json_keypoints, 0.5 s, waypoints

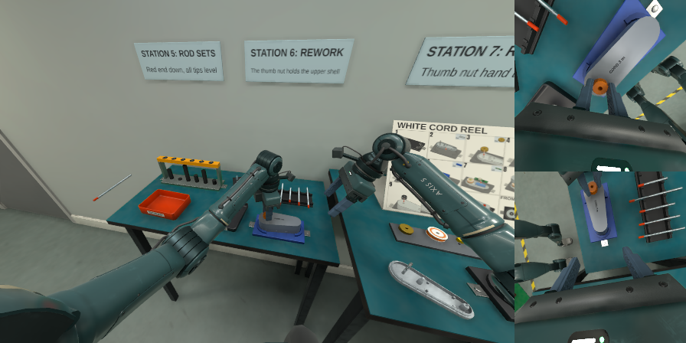R 538 -116 172, -1 44 -90, 100 2 0, 78. L 541 76 74, 1 -1 -100, -90 -44 -1, 25. Base. Camera 116 19 530, 82 18 -55, 21 -98 0
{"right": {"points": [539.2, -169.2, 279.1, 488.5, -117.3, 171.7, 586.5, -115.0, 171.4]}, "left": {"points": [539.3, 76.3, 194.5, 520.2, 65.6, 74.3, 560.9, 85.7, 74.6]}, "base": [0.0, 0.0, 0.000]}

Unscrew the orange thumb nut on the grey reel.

{"right": {"points": [539.2, -168.9, 279.1, 488.6, -117.0, 171.7, 586.6, -114.7, 171.3]}, "left": {"points": [539.4, 76.0, 195.5, 531.5, 71.6, 75.4, 549.3, 81.3, 75.6]}, "base": [-0.2, -0.1, 0.000]}
